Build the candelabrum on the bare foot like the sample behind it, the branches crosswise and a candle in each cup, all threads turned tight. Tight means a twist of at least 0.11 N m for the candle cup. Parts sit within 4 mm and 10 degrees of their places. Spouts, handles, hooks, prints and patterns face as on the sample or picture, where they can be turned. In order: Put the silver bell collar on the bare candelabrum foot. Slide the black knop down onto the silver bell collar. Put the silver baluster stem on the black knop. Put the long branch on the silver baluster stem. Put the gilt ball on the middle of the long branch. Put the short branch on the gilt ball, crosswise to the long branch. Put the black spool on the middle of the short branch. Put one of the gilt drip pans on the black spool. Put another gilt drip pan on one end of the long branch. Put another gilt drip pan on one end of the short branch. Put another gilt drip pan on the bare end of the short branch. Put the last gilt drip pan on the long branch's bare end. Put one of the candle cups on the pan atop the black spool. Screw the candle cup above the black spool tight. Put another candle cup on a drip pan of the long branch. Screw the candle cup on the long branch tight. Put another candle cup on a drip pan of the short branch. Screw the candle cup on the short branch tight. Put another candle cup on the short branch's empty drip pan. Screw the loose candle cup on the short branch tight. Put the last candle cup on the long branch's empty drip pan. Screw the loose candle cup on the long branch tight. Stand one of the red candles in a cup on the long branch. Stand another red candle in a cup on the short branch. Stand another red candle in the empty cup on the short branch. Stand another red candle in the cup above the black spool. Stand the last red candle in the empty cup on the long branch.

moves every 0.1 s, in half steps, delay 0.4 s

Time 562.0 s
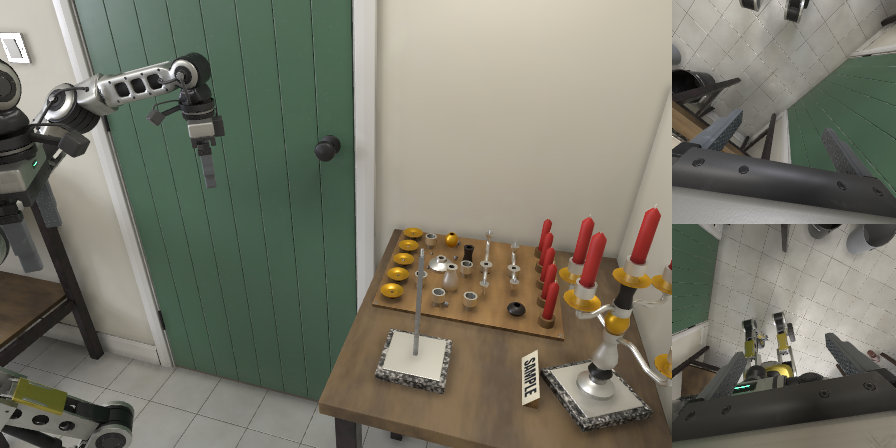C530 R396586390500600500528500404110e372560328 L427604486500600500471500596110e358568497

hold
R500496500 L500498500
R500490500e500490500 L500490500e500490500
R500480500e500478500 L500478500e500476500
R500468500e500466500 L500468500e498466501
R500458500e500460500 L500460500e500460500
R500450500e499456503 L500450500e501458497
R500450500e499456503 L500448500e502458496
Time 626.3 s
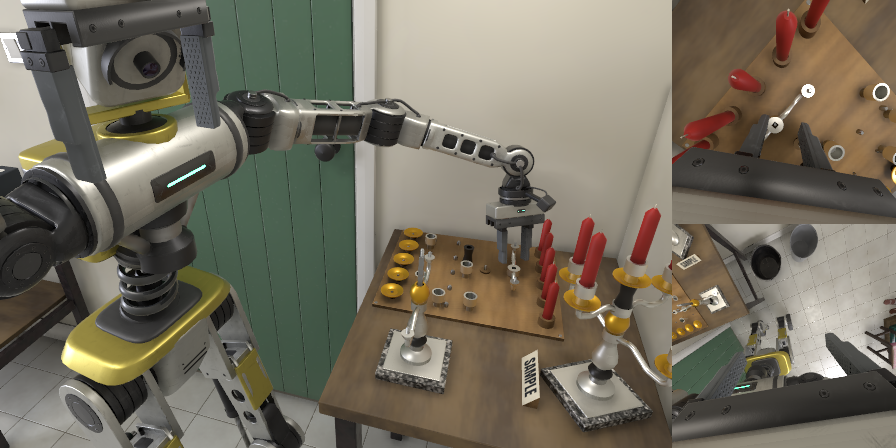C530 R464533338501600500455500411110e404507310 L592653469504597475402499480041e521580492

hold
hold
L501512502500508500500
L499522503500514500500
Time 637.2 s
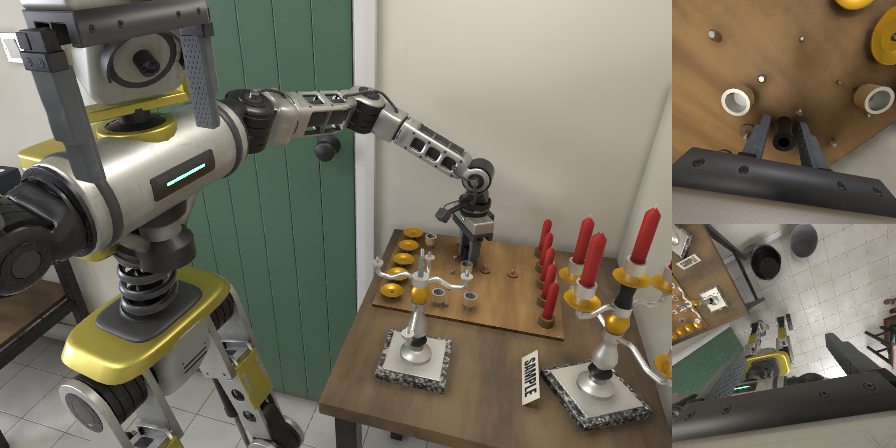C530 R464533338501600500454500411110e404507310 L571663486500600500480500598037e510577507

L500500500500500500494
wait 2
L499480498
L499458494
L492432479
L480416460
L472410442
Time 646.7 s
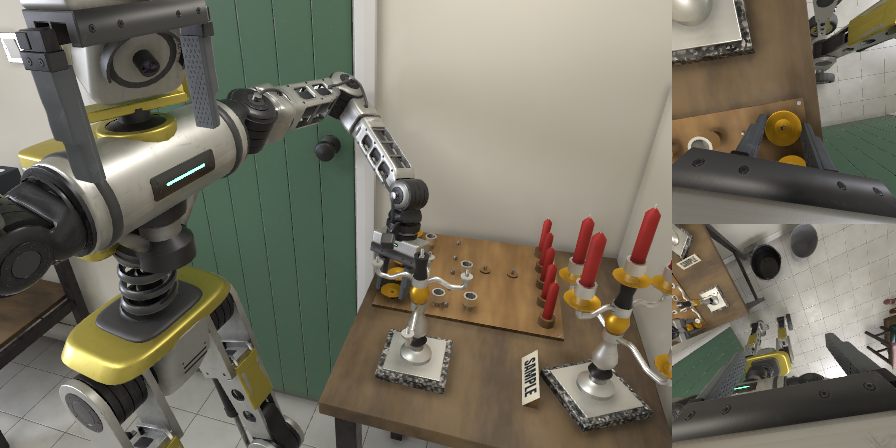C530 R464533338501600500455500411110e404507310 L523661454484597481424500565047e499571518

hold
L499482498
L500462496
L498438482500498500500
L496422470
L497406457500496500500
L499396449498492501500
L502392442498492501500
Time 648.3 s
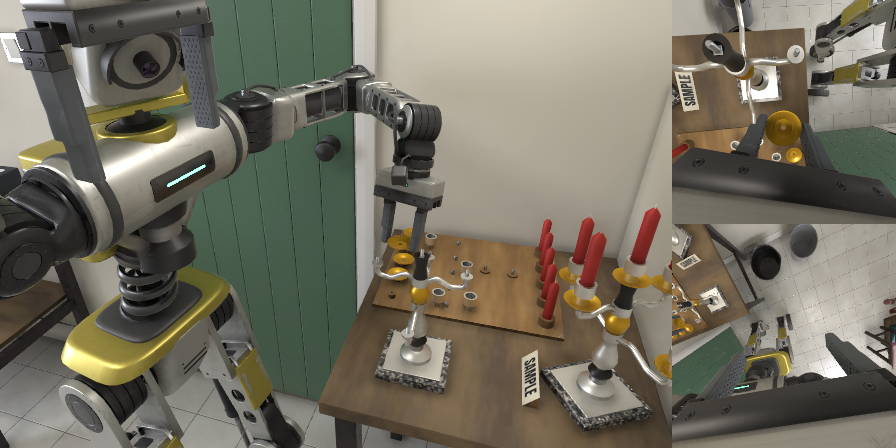C530 R464533338501600500454500411110e404507310 L524615431486597480418500558046e508567510

L505492481
L502498492
L501500497
L500500500500498500500
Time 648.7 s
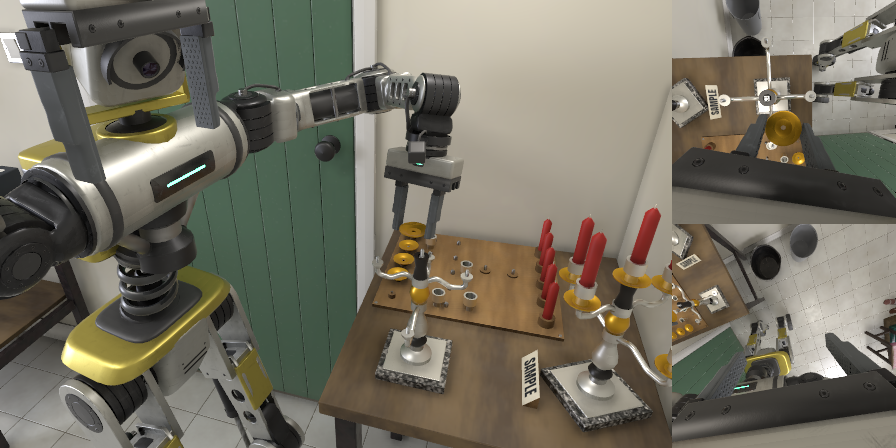C530 R464533338501600500455500411110e404507310 L527602418486597480417500555046e519564498

hold
hold
L504502483
L506504468
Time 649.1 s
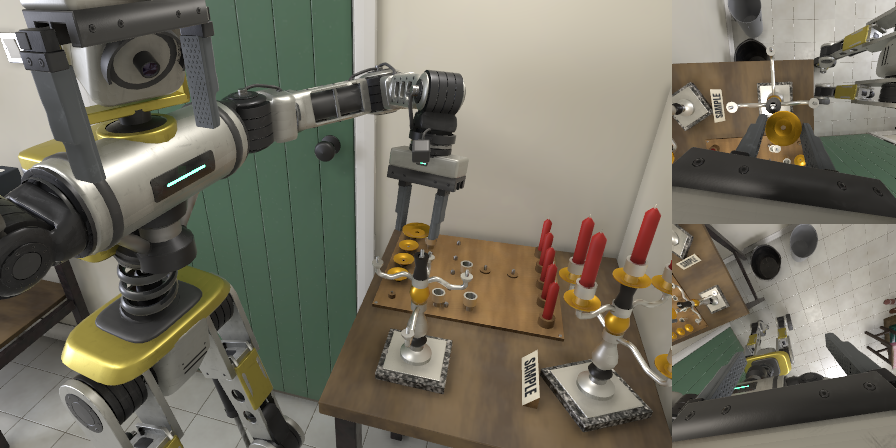C530 R464533338501600500455500411110e404507310 L528601416486597479417500555046e520564496

L506506464
L504508469
L501514483
L501518494
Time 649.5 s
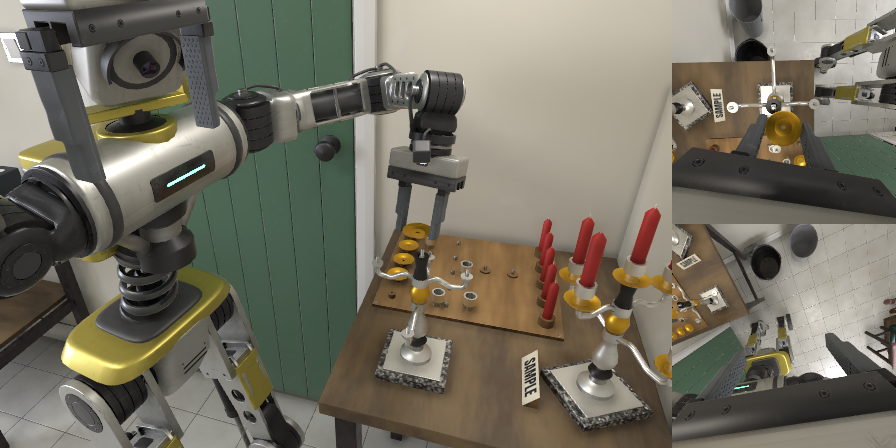C530 R464533338501600500454500411110e404507310 L528601415487597479416500554046e521564495

L500520500
L500518500
L500512500
hold
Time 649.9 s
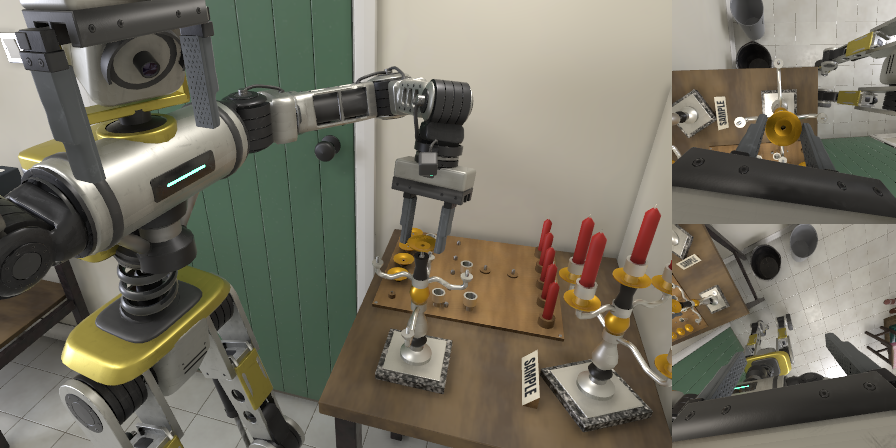C530 R464533338501600500454500411110e404507310 L529603408486597480416500555046e524565489

hold
L500500500500500500514
hold
hold
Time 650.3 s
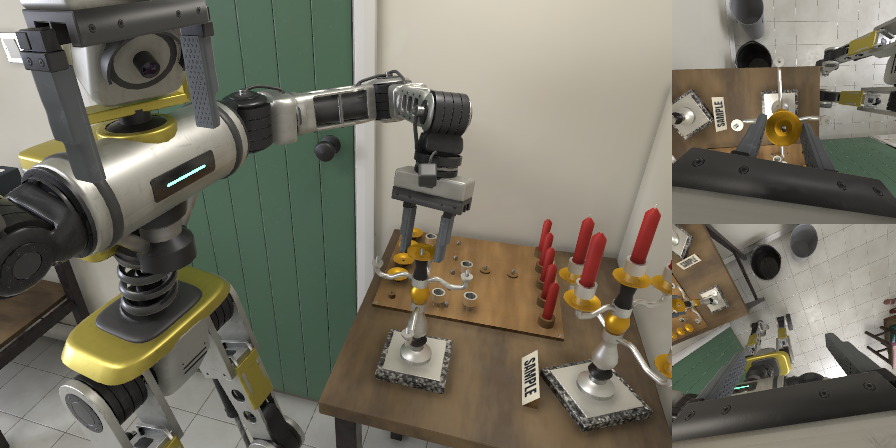C530 R464533338501600500455500411110e404507310 L529607408486597479416500554046e524566489

L500500500
L500490500
L501474502
L501466513500502500500e495482510
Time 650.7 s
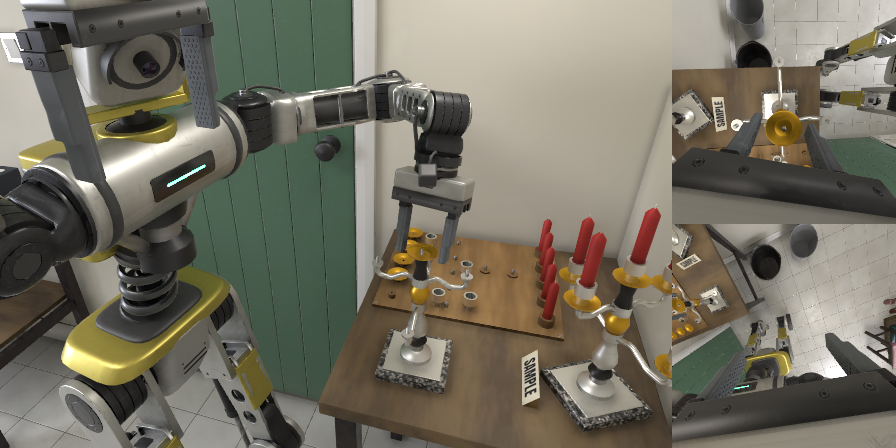C530 R464533338501600500455500411110e404507310 L529607408487597479416500554060e524566489

L500468535502504499500
L502486560503508498500
L502510583505512497500
L504532598507516496500
L502550602509520495500
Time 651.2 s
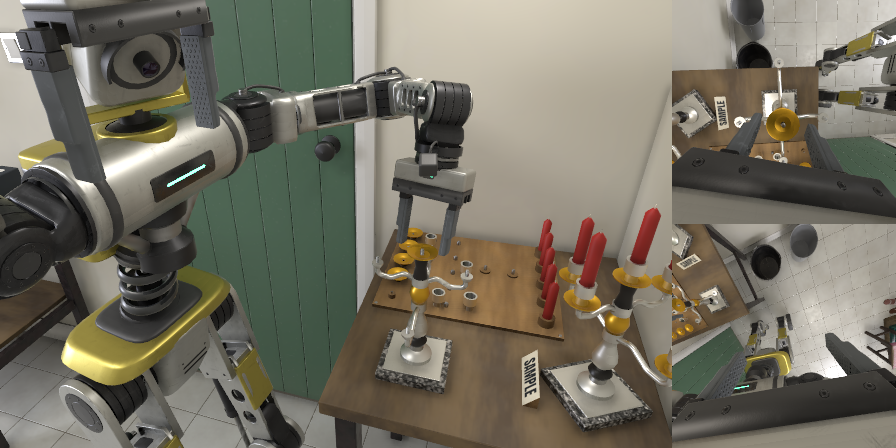C530 R464533338501600500455500411110e404507310 L529602409486597479416500555060e523564490

L500564599507522493500
L499574594507524493500
L498580588509524492500
L498586584509524492500
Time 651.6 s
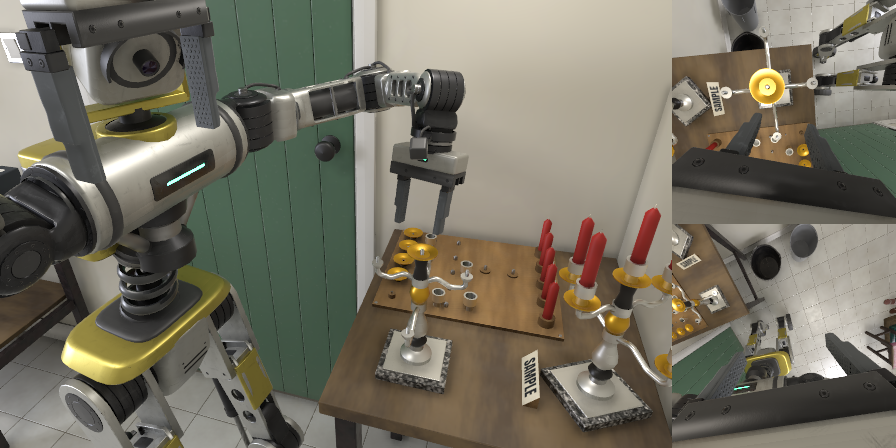C530 R464533338501600500454500411110e404507310 L530605429488598485422500563060e512565506

L496590578508524490500
L495592571506524491500
L494592563506522491500
L496588554506518491500
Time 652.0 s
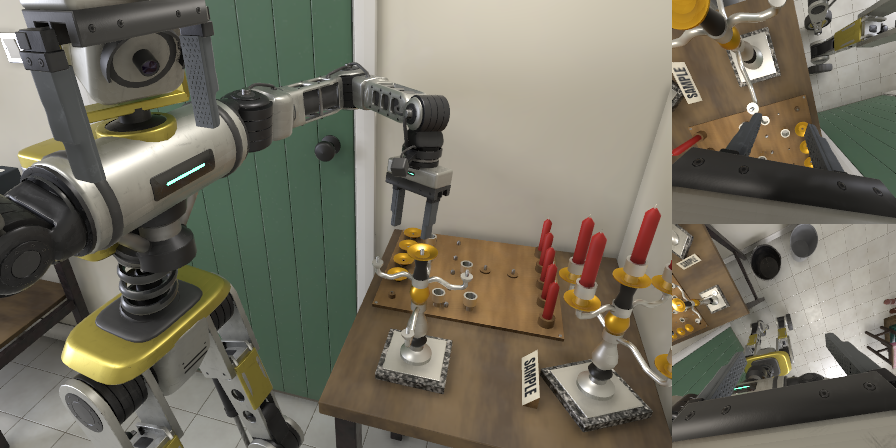C530 R464533338501600500454500411110e404507310 L530619446491599491433500574060e502566515

L497576542503514493500
L499556529501510494500
L500536519502506496500
L499522510
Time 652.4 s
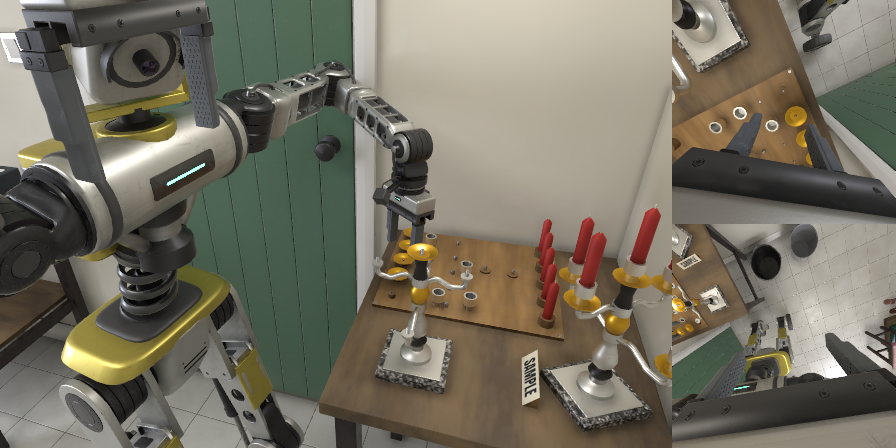C530 R464533338501600500454500411110e404507310 L529641463497600498448500586060e492565522

L500514504500502500500
hold
hold
hold
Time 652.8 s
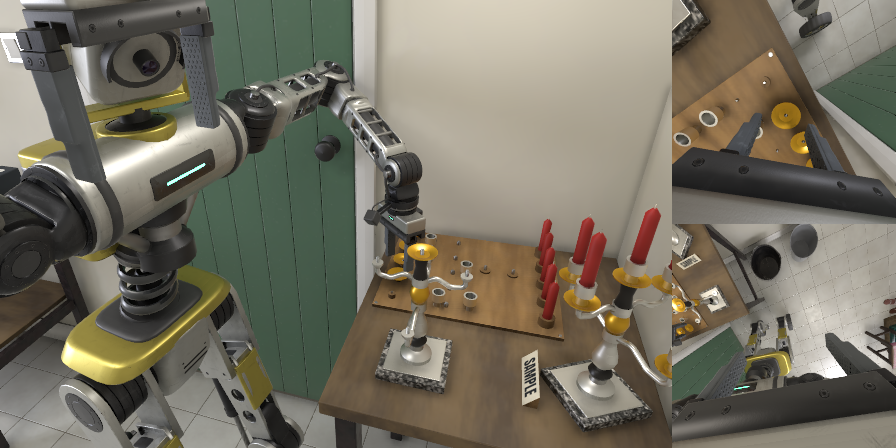C530 R464533338501600500454500411110e404507310 L528652469500600500454500589060e491565522

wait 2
L500512500
L500524500
L500530500
L500528500
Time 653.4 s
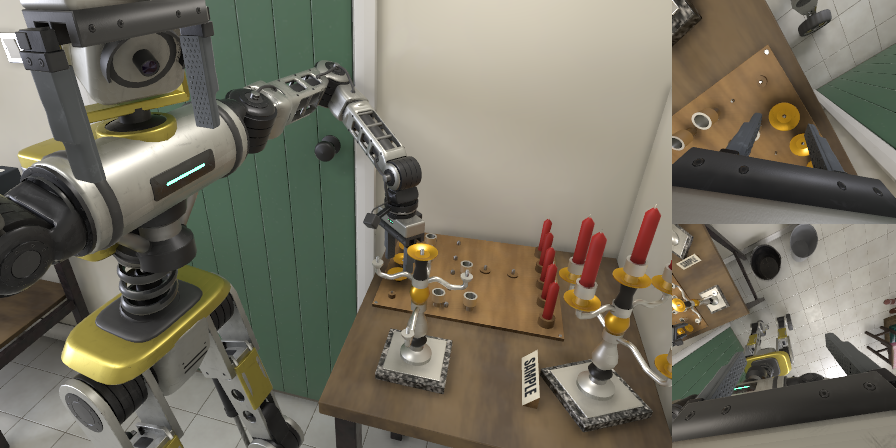C530 R464533338501600500455500411110e404507310 L528653469500600500455500589060e492566522

L500522500
L498516501
L500510500
L500504500
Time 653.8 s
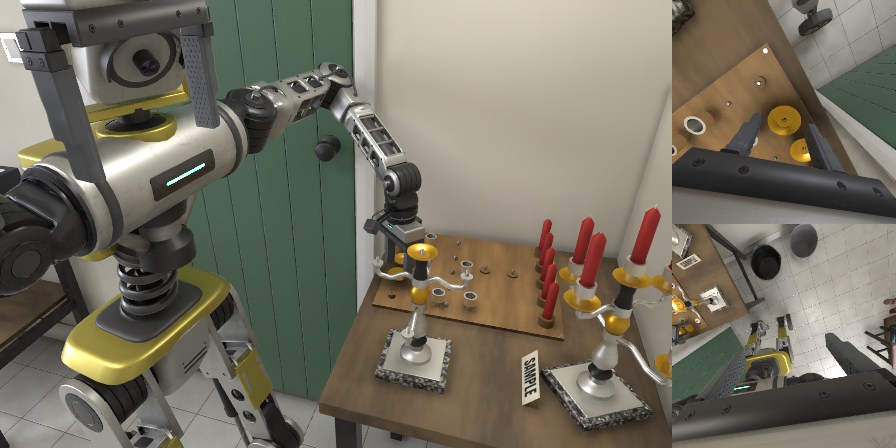C530 R464533338501600500455500411110e404507310 L528657469500600500455500589060e493567521

hold
L500500500500500500481
hold
hold
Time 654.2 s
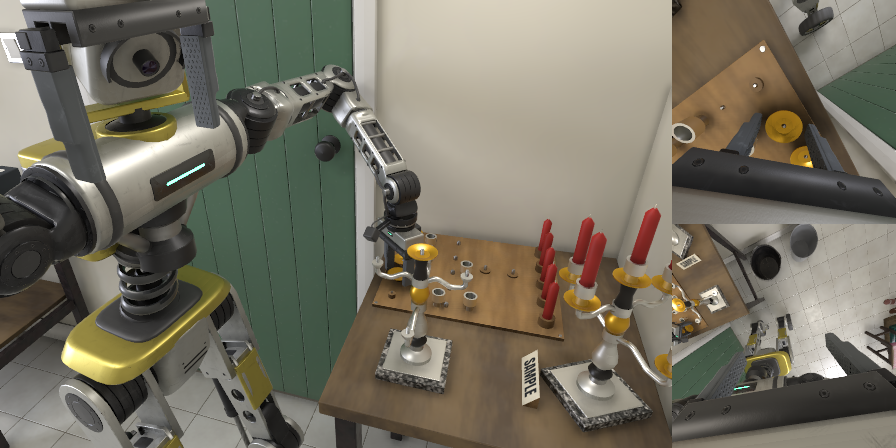C530 R464533338501600500455500411110e404507310 L528661469500600500455500589060e495568521

hold
hold
L500498500502500499494
hold
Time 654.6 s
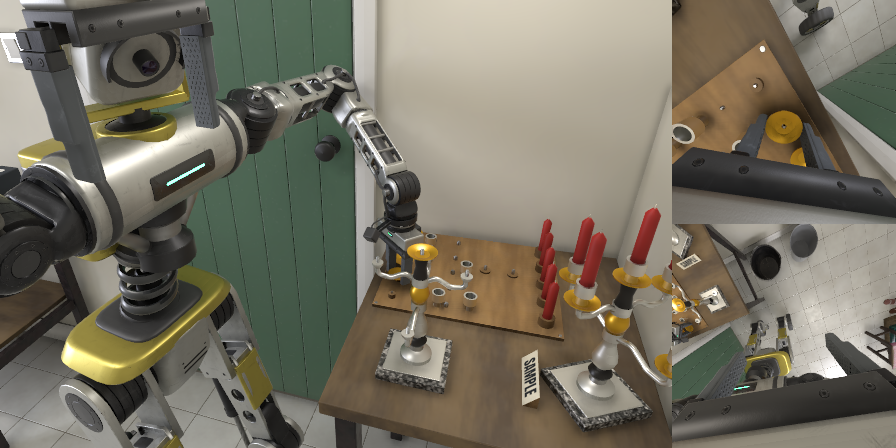C530 R464533338501600500454500411110e404507310 L528661469500600500455500589047e495568521

hold
hold
L500480500
L499454498
L497424488
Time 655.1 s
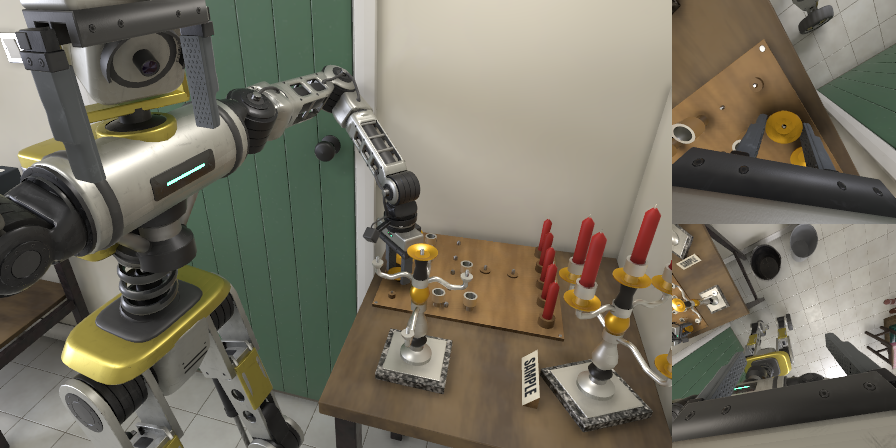C530 R464533338501600500454500411110e404507310 L528661469500600501455500589046e495568520

L494402475e477488512
L489392460498500501500e489496505
L483392442
L479398428
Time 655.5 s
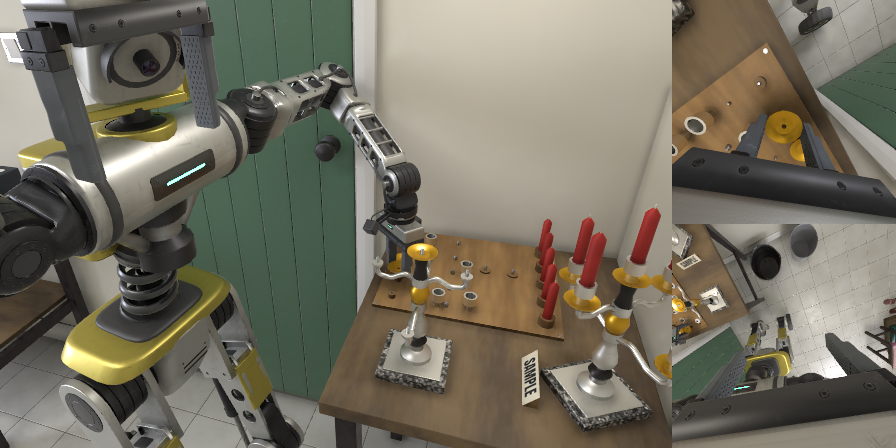C530 R464533338501600500454500411110e404507310 L528655469500600501455500589046e493567522

L476408416
L473416406e581506448
L470424398e593498431
L469434392500500500500e597494414
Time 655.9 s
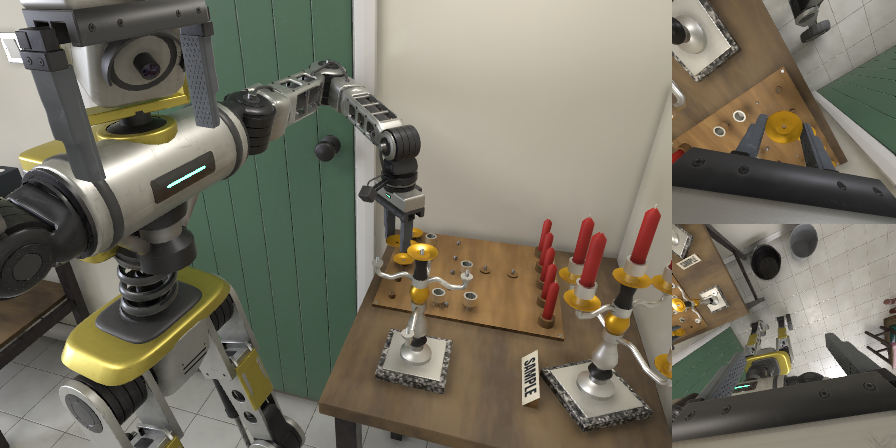C530 R464533338501600500455500411110e404508310 L526632459500600500455501589046e491565523

L468444391e598490395
Re500500500 L469456385e586484381
L471470381
L481492382
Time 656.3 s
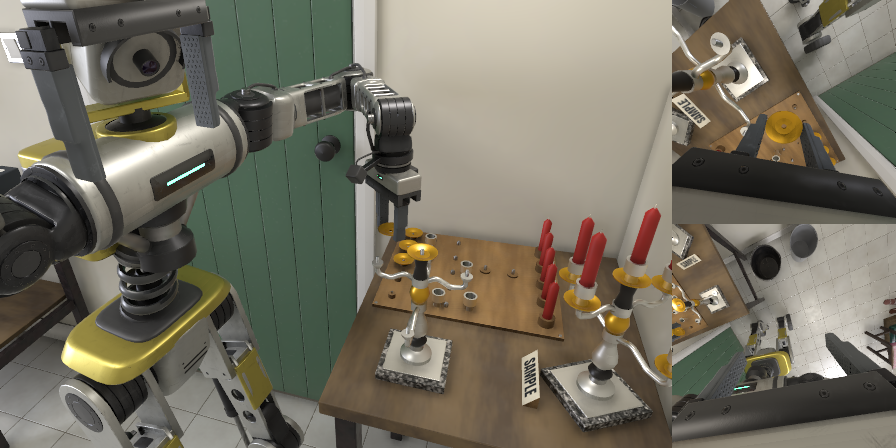C530 R464533338501600500454500411110e404507310 L520614439500600500455500589046e506566512

L494512391
L512538406
L525554423
L531554448
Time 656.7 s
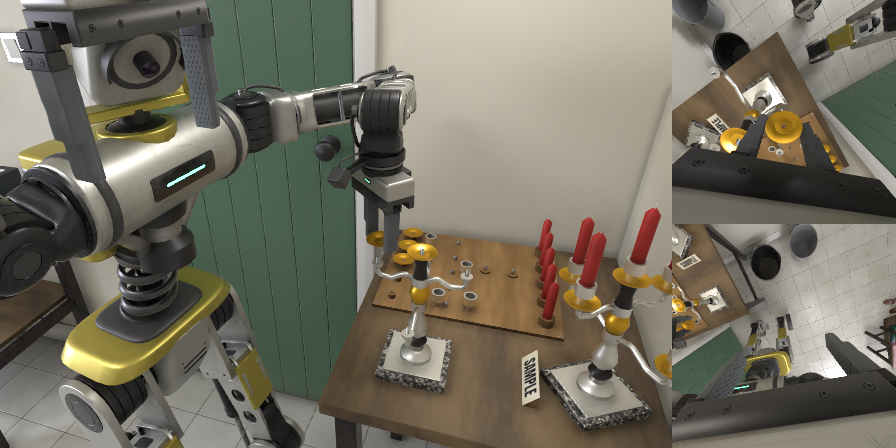C530 R464533338501600500454500411110e404507310 L513606414500600500455500589046e525564487

L529544468
L524530483
L515518491
L508508498
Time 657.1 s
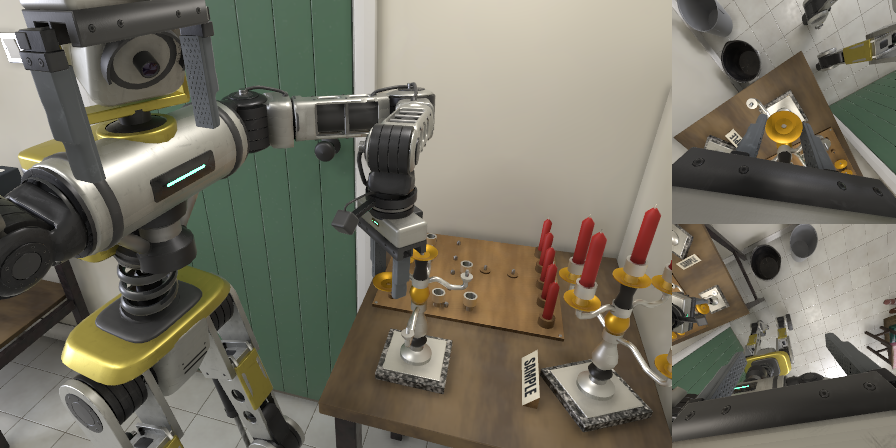C530 R464533338501600500455500411110e404507310 L516614395500600500455499589046e531567466

hold
hold
L500500500
hold
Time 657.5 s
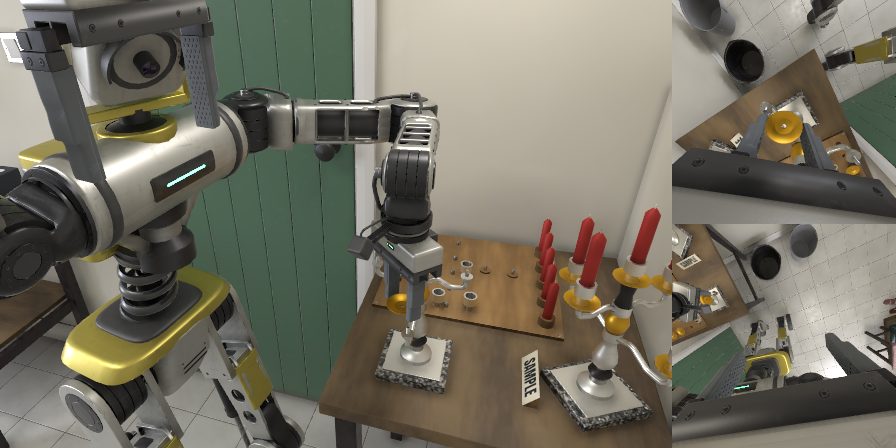C530 R464533338501600500455500411110e404507310 L520619392500600500455500589046e531570463

hold
L501502483
L503504467
L505506462
L503508467
L503512482
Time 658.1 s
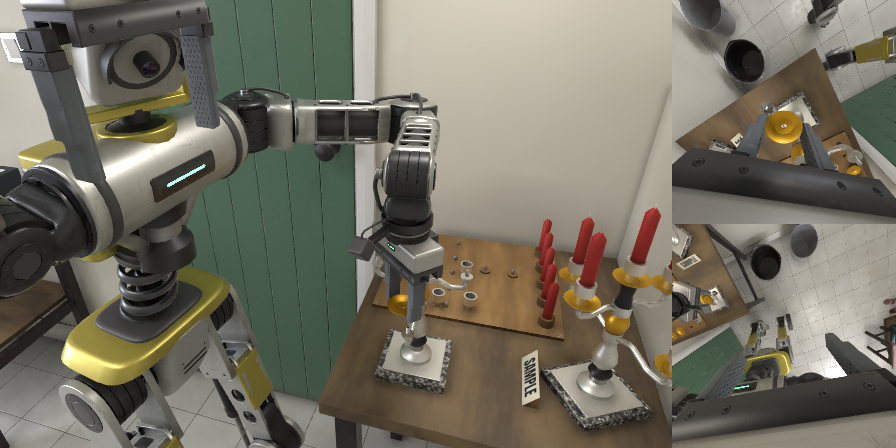C530 R464533338501600500454500411110e404507310 L521619392500600500455500589046e531570463

L501516494
L500518500
L500518500
hold
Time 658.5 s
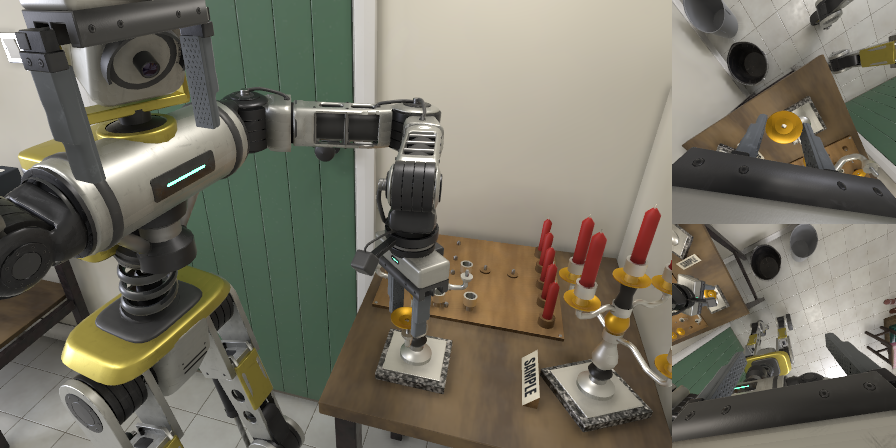C530 R464533338501600500454500411110e404507310 L521621385500600500455500589046e531571456

hold
hold
L500500500500500500514
hold
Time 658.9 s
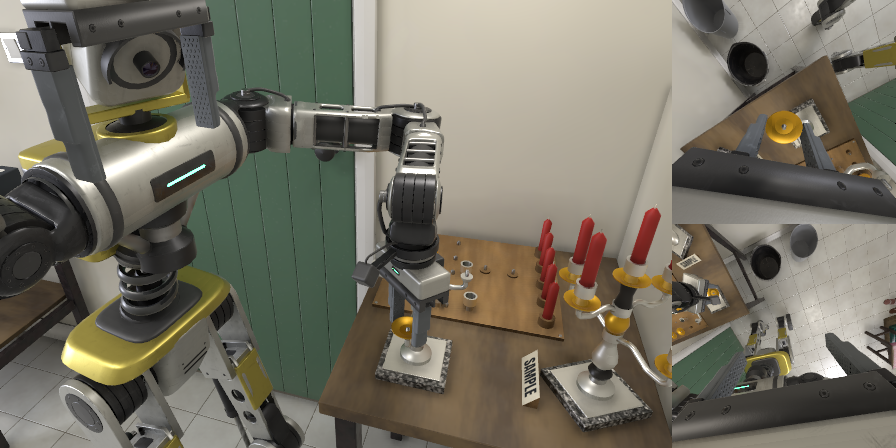C530 R464533338501600500455500411110e404507310 L521624384500600500455500589046e531573455

hold
hold
L500488500
L498470501
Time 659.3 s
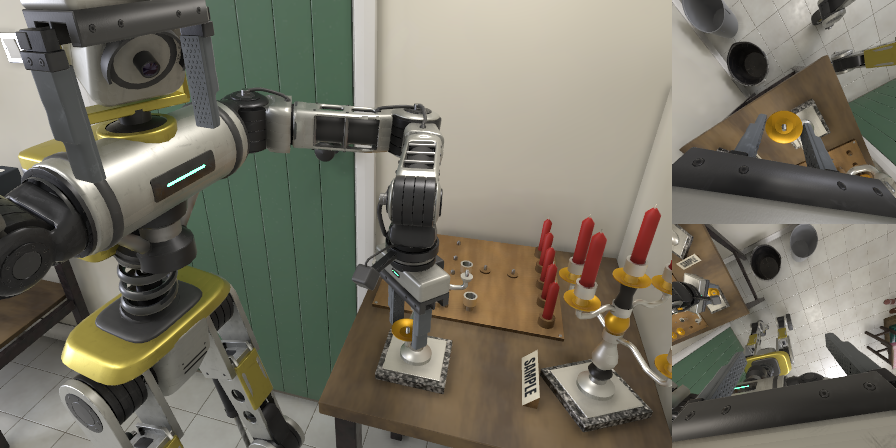C530 R464533338501600500454500411110e404507310 L521625384500600500455500589060e531573455

L498444508
L501420521e502456515
L502412541e500452538
L500418566
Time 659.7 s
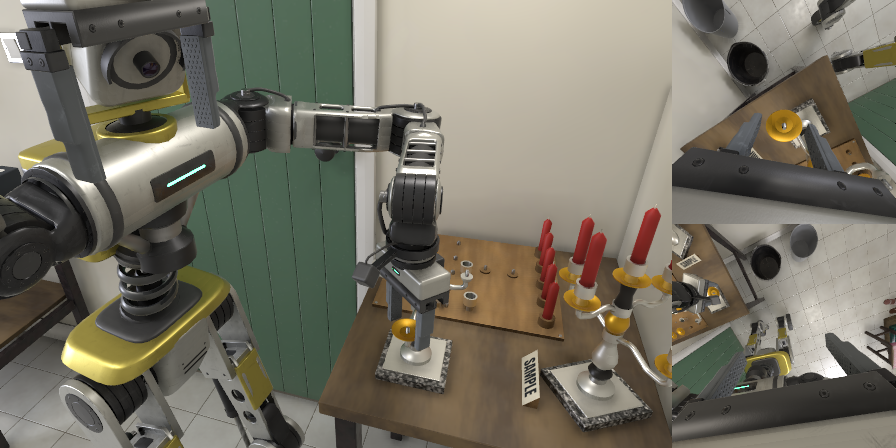C530 R464533338501600500454500411110e404507310 L521622384500600500455500589060e531571455

L502436588
L504456606
L504480617
L507500622
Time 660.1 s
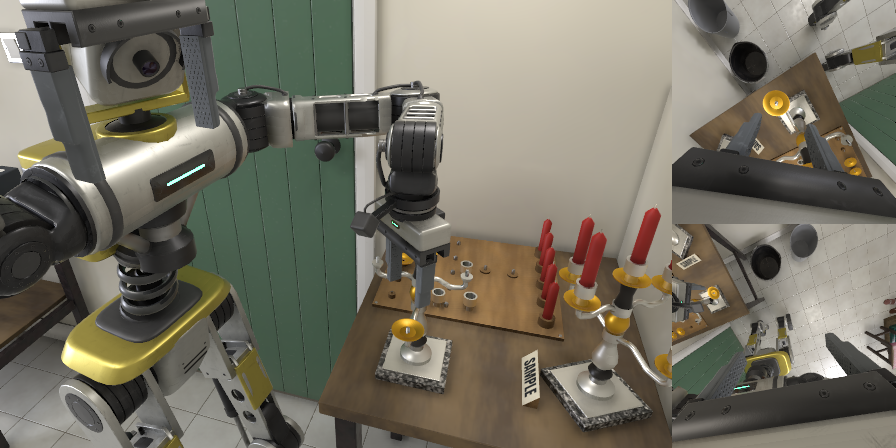C530 R464533338501600500455500411110e404507310 L521606390500600500455501589060e532564459

L509520621
L510534619
L511546613
L512556608
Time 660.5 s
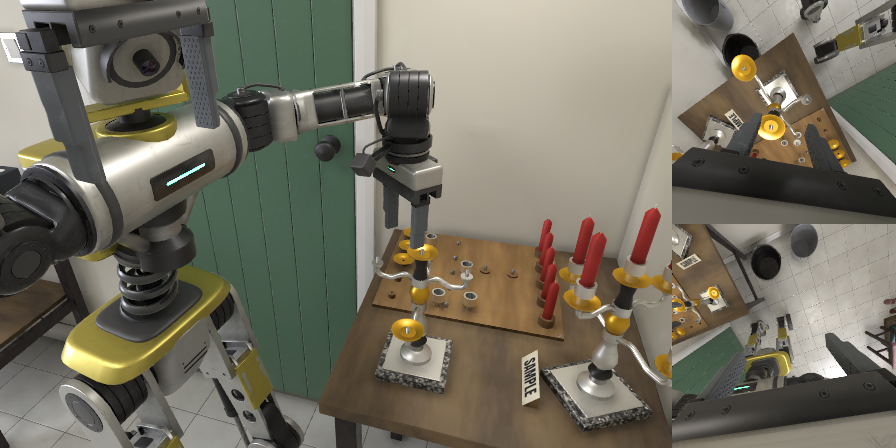C530 R464533338501600500454500411110e404507310 L523599417500600499455501589060e525562487

L515566604
L514572599
L516578594
L516584587
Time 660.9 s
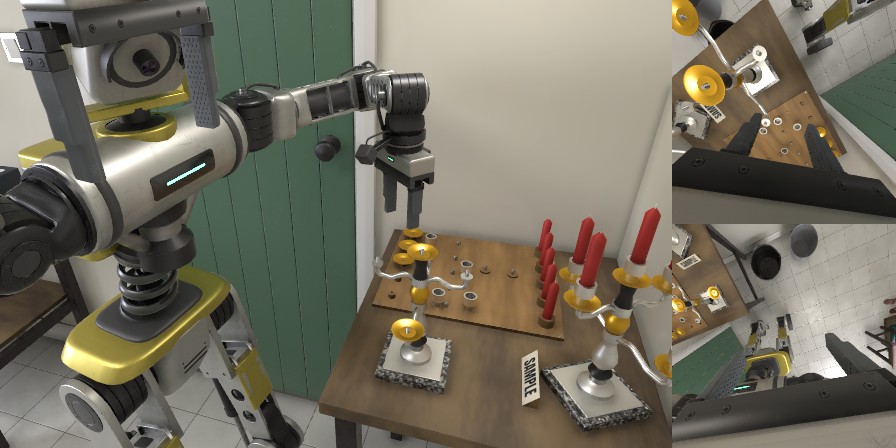C530 R464533338501600500454500411110e404507310 L525608441500600499455501589060e508565511

L518588583e447494528
L518592578e460496520
L517590574e475498513
L513584567
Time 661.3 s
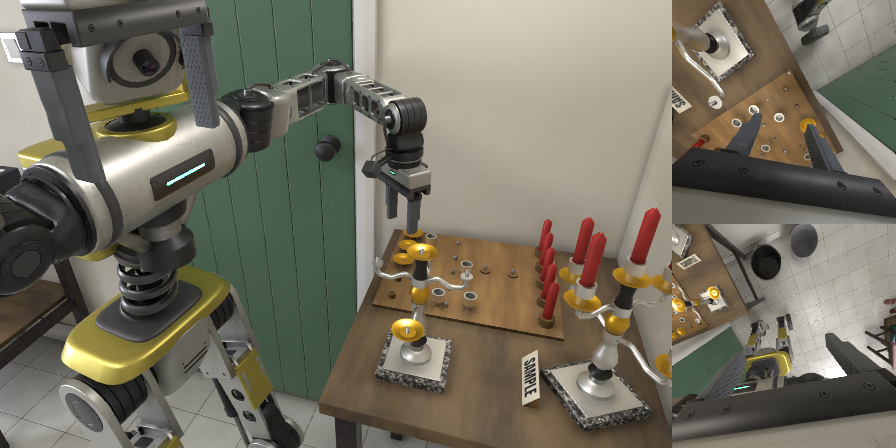C530 R464533338501600500454500411110e404507310 L528623459500600500455500589060e494565521

L510568555
L507550538
L506532525
L503520517
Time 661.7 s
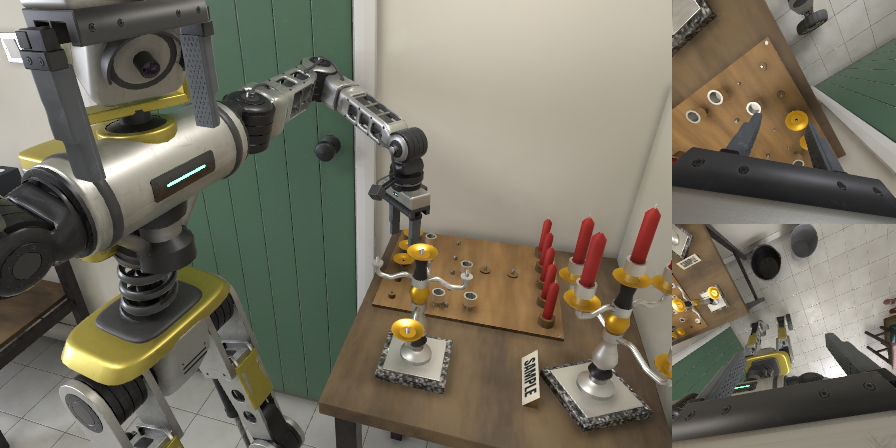C530 R464533338501600500455500411110e404507310 L532642476500600500455500589060e485564525

L504510510
hold
L500502500
hold
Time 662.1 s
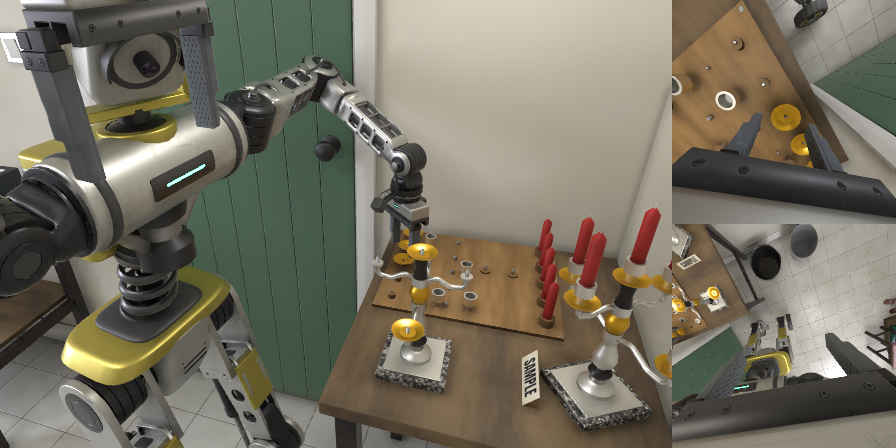C530 R464533338501600500455500411110e404507310 L533652484500600500455500589060e485563525

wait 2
L499512498
L499524498
L500530500
L500528500
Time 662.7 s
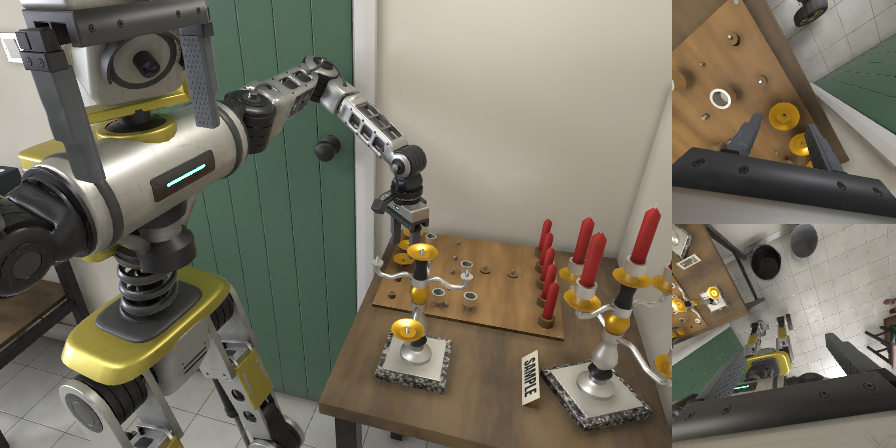C530 R464533338501600500454500411110e404507310 L533653484500600500455500589060e485563525

L500522500
L500516500
L500510500
hold
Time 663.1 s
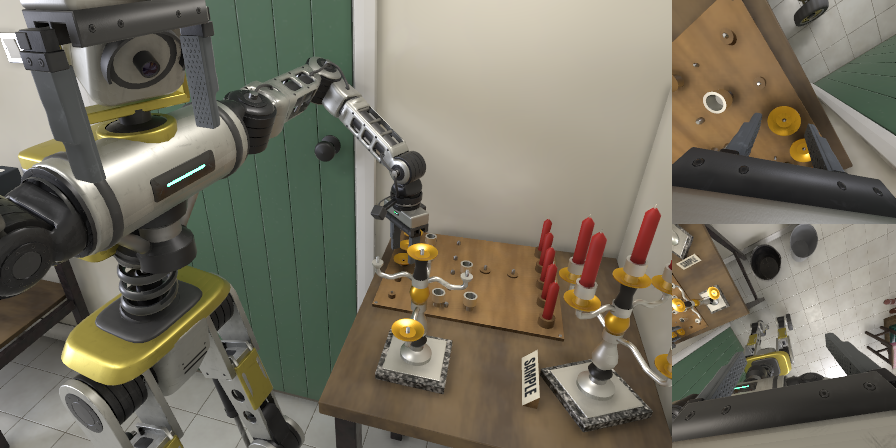C530 R464533338501600500454500411110e404507310 L533657484500600500455500589060e487564524

hold
L500498500500500500481
hold
hold
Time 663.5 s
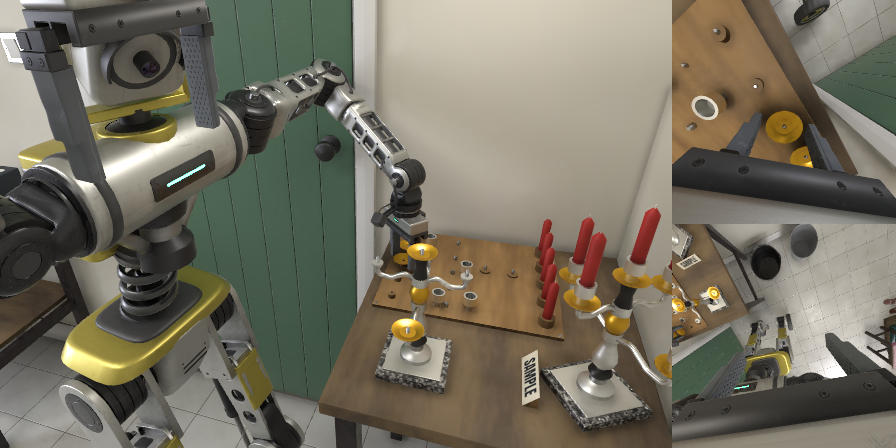C530 R464533338501600500454500411110e404507310 L533661484500600500455500589060e489565524

hold
L500500500500500500494
hold
hold
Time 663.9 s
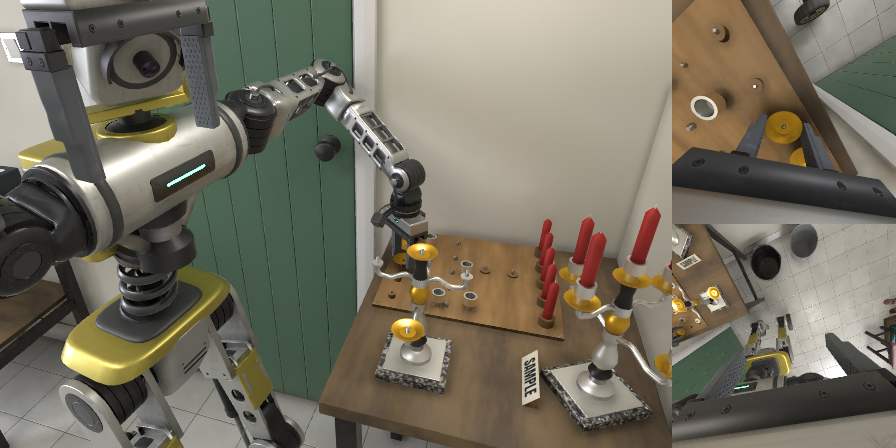C530 R464533338501600500454500411110e404507310 L533661484500600500455500589047e489565524

L500486500
L502470496
L511460479
L519456462
L529444440
L534432422
L535426412
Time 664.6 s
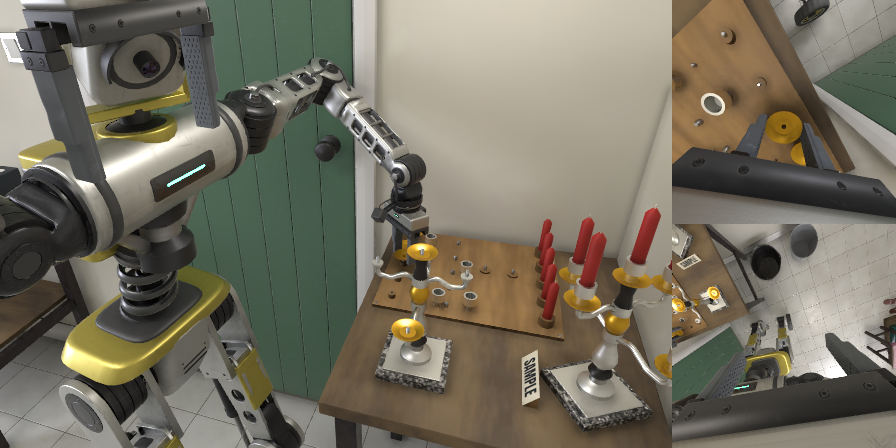C530 R464533338501600500455500411110e404507310 L533657483500600500455500589046e487564524

L534424411
L532426407
L529428407
L526430404e570498438
